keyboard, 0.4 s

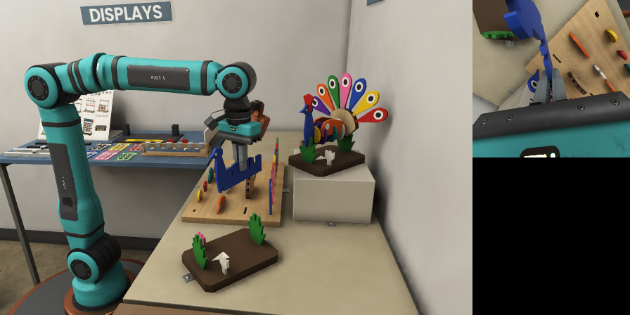R 0 328 825, 1 100 1, -76 0 65, 5. Camera 1351, -1 35 94, 100 4 0

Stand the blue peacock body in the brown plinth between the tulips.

> a17 r6 s96 e10 x5
